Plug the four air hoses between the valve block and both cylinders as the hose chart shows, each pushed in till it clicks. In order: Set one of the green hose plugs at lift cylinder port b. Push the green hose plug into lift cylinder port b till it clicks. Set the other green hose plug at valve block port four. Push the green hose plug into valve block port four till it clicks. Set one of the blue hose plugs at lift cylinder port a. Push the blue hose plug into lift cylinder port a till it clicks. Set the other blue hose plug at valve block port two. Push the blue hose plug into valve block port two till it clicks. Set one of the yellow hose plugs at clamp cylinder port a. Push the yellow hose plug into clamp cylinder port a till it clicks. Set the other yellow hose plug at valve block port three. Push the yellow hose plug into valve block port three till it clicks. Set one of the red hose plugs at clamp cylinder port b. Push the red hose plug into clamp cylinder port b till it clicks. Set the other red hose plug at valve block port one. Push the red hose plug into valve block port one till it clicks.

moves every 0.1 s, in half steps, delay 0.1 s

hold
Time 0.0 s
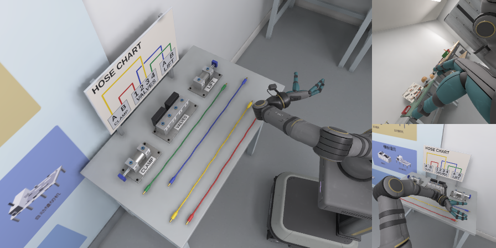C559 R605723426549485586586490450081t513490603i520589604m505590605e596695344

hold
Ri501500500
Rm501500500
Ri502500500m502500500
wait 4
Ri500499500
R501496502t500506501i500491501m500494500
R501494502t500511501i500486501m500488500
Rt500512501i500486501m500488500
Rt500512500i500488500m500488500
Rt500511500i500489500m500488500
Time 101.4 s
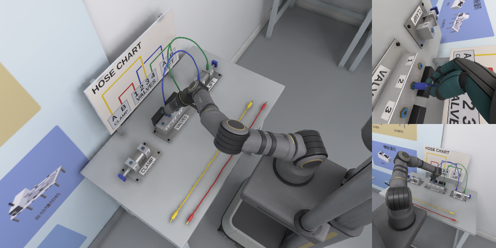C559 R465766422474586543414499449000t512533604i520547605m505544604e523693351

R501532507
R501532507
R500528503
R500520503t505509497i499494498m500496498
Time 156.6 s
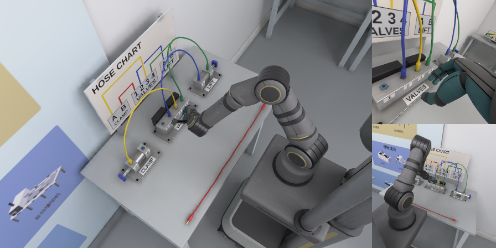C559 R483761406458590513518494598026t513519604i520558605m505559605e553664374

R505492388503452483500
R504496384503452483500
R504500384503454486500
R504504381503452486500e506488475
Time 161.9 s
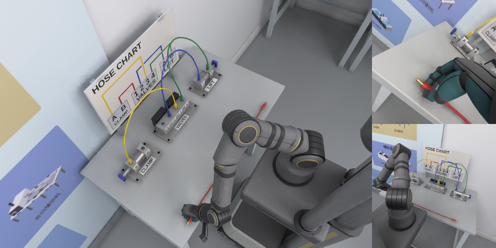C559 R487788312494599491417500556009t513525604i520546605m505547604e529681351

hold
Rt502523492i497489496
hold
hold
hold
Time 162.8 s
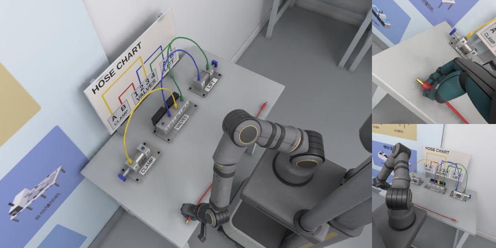C559 R486786313497600496417500556008t512527604i519547606m506548604e529680351

R470432535534492478500
R463438542538490476500
R459446549540488475500
R454452553540488475500
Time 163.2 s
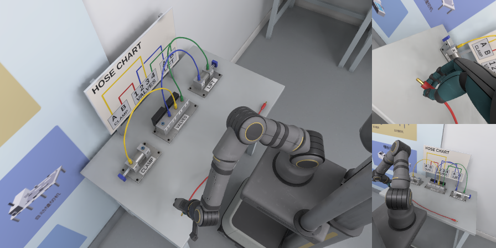C559 R482775319508598516414499552008t512527604i519547606m506548604e532676351

R454458556540486478500
R456462558540484478500
R457466559541482482500
R457470559540480483500
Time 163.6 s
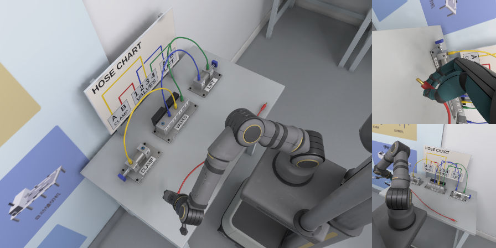C559 R474768329519590538410499545008t512527604i519547606m506548604e531677350

R458474560540478486500
R461478560541476488500
R461480560540476489500
R463480559541474491500
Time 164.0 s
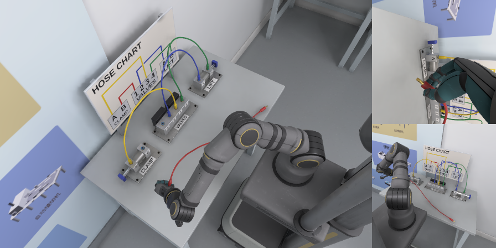C559 R466763340519576562405498531008t512527604i519547606m506548604e529680349

R463482559540474492500
R464484560540474492500t503521492i498488495m498491496
R463484562538474490500
R463486562538472490500
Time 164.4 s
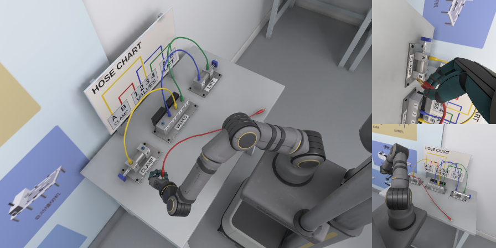C559 R460760350512559580401497516008t513527604i519547606m505548605e529681348

R461488566537470492500
R458494569535468493500
R454498573534466495500
R451504576531464495500
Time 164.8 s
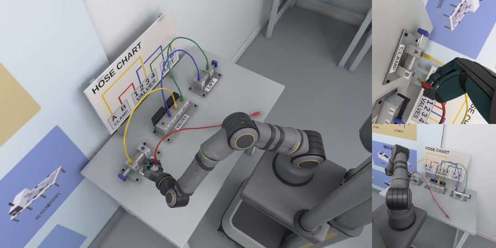C559 R454758360501544590400499501008t513527605i519547606m504548605e528682349

R451508579528462497500
R451510579525460497500e494512534
R455512575523462497500
R458512569520466497500
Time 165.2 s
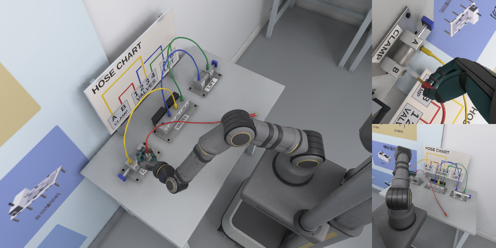C559 R443759373480527594402503478008t513526605i519547606m504547605e527684354

R466510556516472499500
R471508545513478499500
R484504530508484500500
R491502517
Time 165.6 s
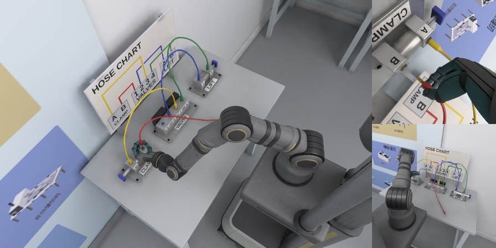C559 R438761381468520593406506466008t514526605i519547606m504547604e526686357

hold
Rt500521492i498487494m500493496
hold
R501498501
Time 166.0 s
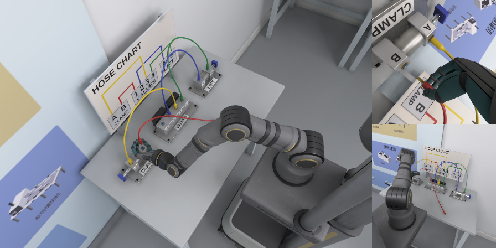C559 R437761382465519592407506464008t513526605i519547606m504547604e526686358

hold
hold
hold
hold
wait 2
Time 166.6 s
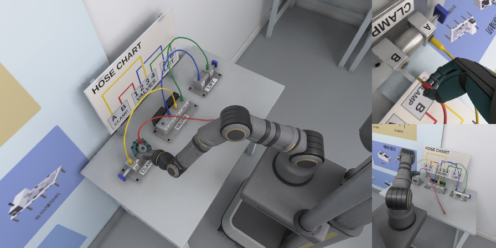C559 R437761382465519592407506464008t513526605i519547605m504547604e526686358

hold
hold
hold
hold
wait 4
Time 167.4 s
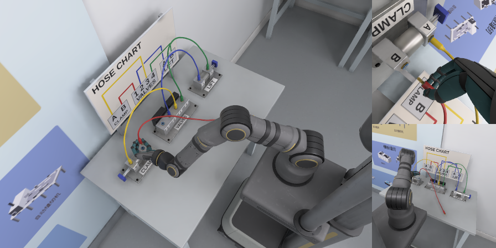C559 R437761382465519592407506464008t513526605i519547605m504547604e526686358

hold
Rt500521492
hold
hold
hold
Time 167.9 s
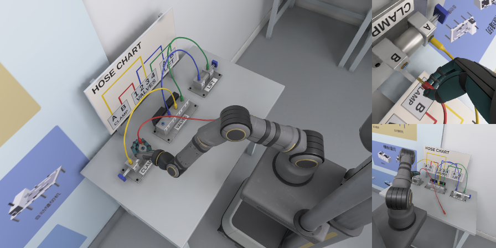C559 R437761382465519592407506464008t512527604i519547605m504548604e526686358

hold
hold
hold
hold
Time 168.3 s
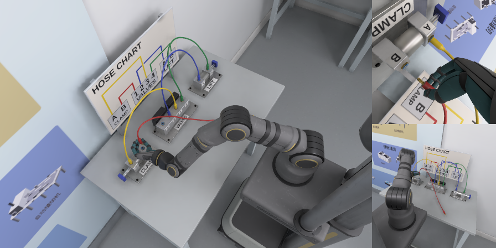C559 R437761382465519592407506464008t512527604i519547605m504548604e526686358

hold
hold
hold
hold
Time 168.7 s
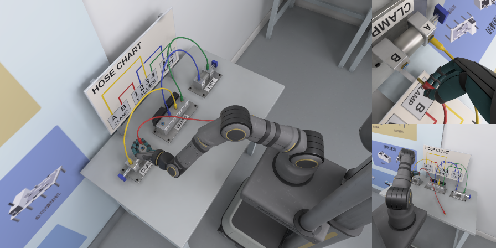C559 R437761382465519592407506464008t511527604i519547605m504548604e526686358

hold
hold
hold
hold
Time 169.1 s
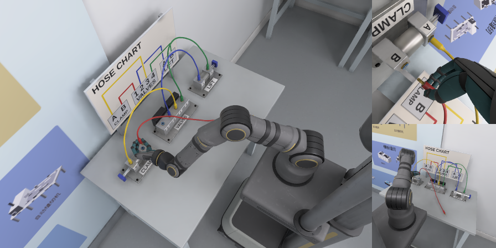C559 R437761382465519592407506464008t511527604i519547605m504548604e526686358

hold
hold
hold
hold
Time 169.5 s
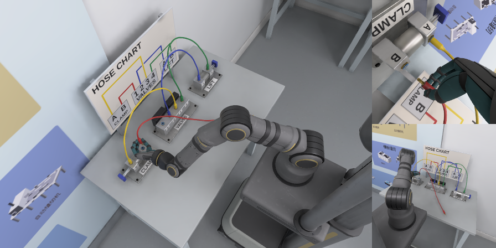C559 R437761382465519592407506464008t511527604i519547605m504548604e526686358

hold
hold
hold
hold
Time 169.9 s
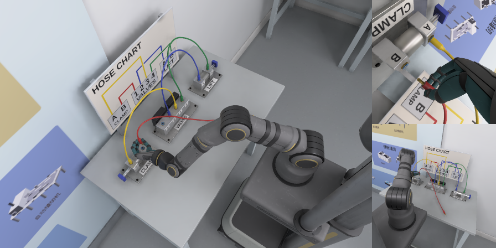C559 R437761382465519592407506464008t511527604i519547605m504548604e526686358

hold
hold
hold
hold
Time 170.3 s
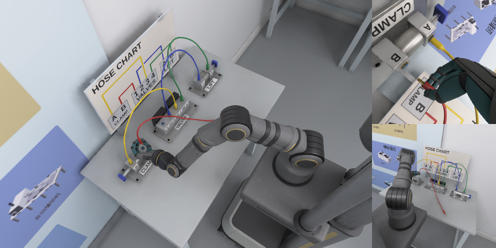C559 R437761382465519592407506464008t511527604i519547605m504548604e526686358

R501506501503500506500
R500512500508500511500
R500520500511500517500t503520493m500491496
R500522497514500520500
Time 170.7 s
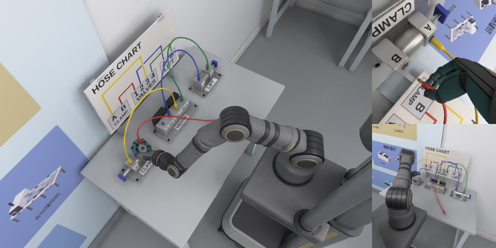C559 R437761382465517592407505464008t511527604i519547605m504548604e526688358

R500524497513500521500
R501522499513500521500
R500522500510500516500
R501520501507500510500
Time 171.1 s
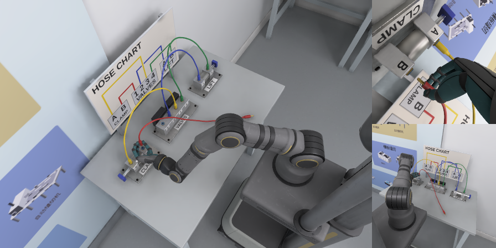C559 R437765381464505593407495464008t512526605i519547605m504548605e522697356

R501514501
hold
hold
hold
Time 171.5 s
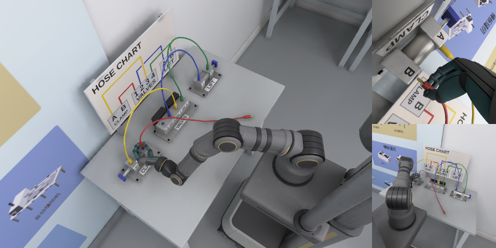C559 R437767381464502593407493464008t512526605i519547605m504548605e521700355

hold
hold
hold
hold
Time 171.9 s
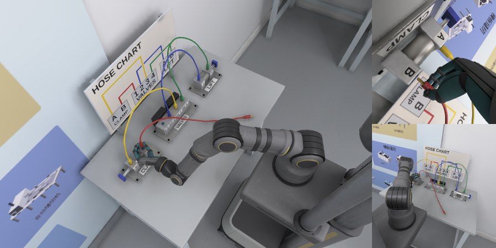C559 R437767381464502593407493464008t512526605i519547605m504548605e521700355

hold
hold
hold
hold
hold
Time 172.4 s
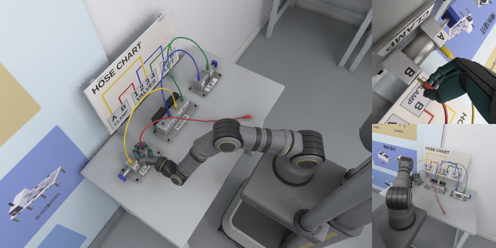C559 R437767381464502593407493464008t512526605i519547605m504547605e521700355

hold
hold
hold
hold
hold
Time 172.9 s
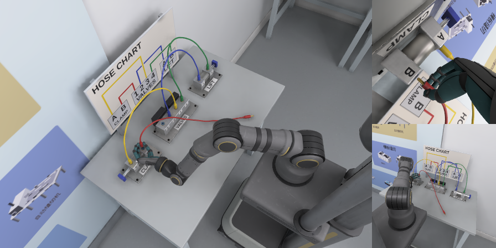C559 R437767381464502593407493464008t512526605i519547605m504547605e521700355

hold
hold
hold
hold
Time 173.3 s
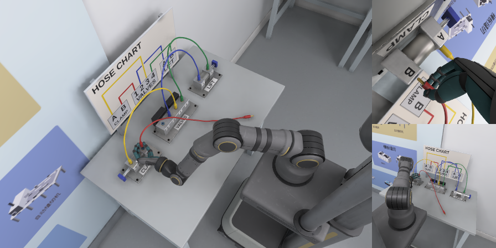C559 R437767381464502593407493464008t512526605i519547605m504547605e521700355

hold
hold
hold
R501502501
R501504501
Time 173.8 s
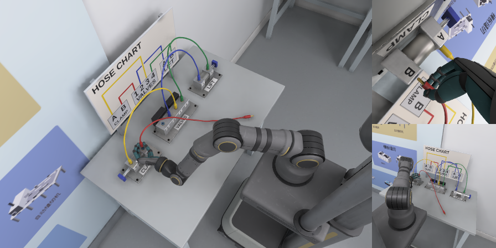C559 R437767381464502593407493464008t512526605i519547605m504547605e521700355

R501506501
R501506501
R501508501
hold
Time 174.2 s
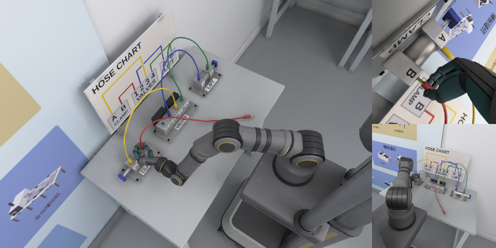C559 R437768381464502593407493464008t512526605i519547605m504547605e521701355

R501506501500500497500
R500506500500500494500
R499506501500500492500
R499508501499500490500
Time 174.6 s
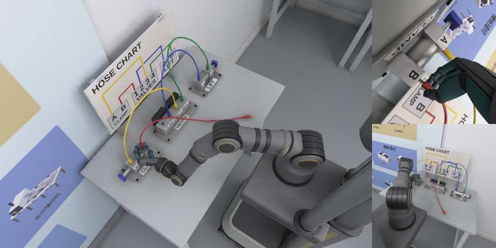C559 R437769381464502593407494464008t512526605i519547605m504547605e521701355

R499510501
R500512503500500494500
R501514501
R501516501
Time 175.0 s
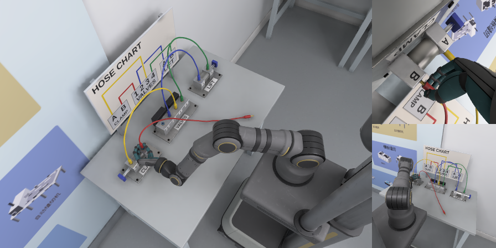C559 R437770381464504593407498464008t510526605i519547605m504548605e521701355

R501514501
R501510501
hold
hold
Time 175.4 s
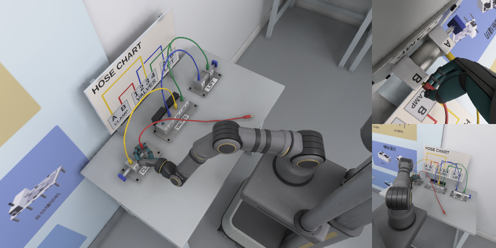C559 R437771381464503593407499464008t510526604i518547605m504548605e520702355

hold
R500500503500500500500t506521493m500491495
hold
hold
hold
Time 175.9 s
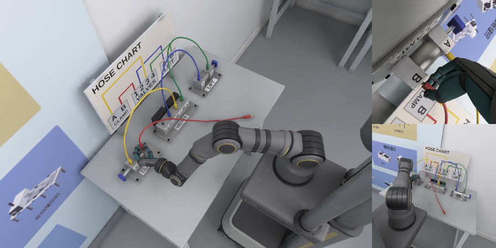C559 R437771381464503593407498464008t511526605i518546605m505547604e520702355

R500500503
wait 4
Rt502512497i500493498m500495498
Rt500501500i500499500m500499500
Rt500499500i500501500m500501500
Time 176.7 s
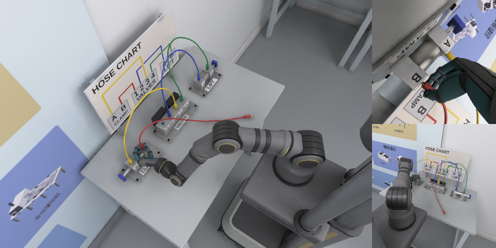C559 R437771381464503593407499464010t511525605i519547605m505547605e520702355

Rt500499500i499502500m500502500
Rt500499500i499502500m500503500
Rt500498500i500503500m500503500
Rt501495499i500508500m500507500
Ri501508500m500507500
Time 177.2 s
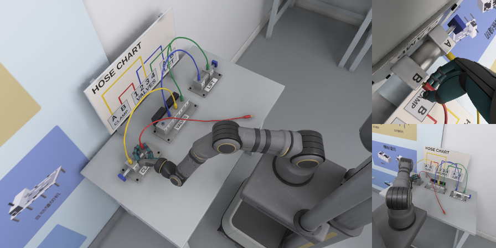C559 R436771381464503593407499464015t511523605i518549605m505550605e520702355

Rt502498499
Rt501501500i501503500
R501498501493502499500m501501501
R501498501480504494500
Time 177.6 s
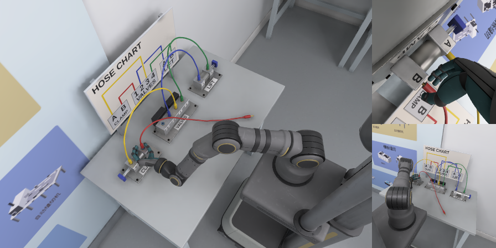C559 R436771381464503593407499464025t512519604i519557605m505557605e520702355

R503496503466508491500
R503492503458510491500
R501486504455512491500
R500482503455512491500
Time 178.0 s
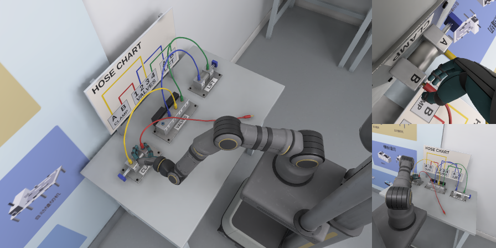C559 R437772381468518593405497468024t512521605i520557605m506558606e522697357

R500482503453512490500
R500482503453512490500
R499482504453512490500
R499482504453512490500
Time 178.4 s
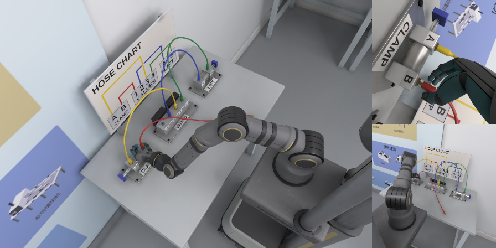C559 R437770381476543587403496475024t512521605i520557605m506558606e525690361

R500482506453512490500
R500480506453512490500
R500482506453512490500
R499482507455512491500
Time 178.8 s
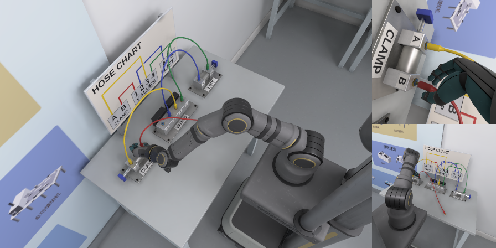C559 R437768382486567573401497484024t512521605i520557605m506558606e529684366

R499484507458512491500
R500484506460510491500
R499488504468508493500
R500492503
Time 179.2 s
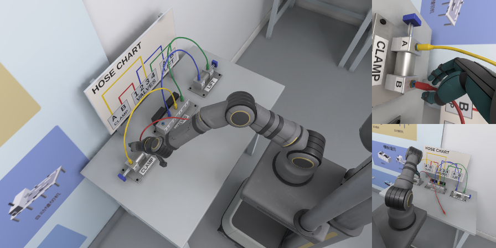C559 R437766382494581558400499491024t512521605i520557605m506558606e531683369

R500496503490502498500
hold
hold
hold
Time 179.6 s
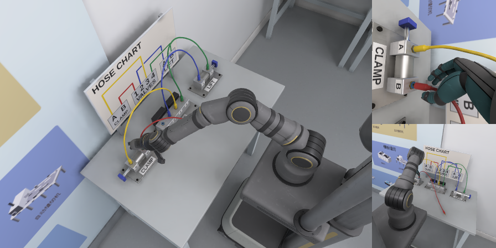C559 R437765382497586550400500493024t512521605i520557605m506558606e532683371

R503500503t500502500i500499500m500499500
R504500504t501508498i500497499m500496498
Rt500503500i500498500m500497500
Rt500504500i500496500m500495500
hold
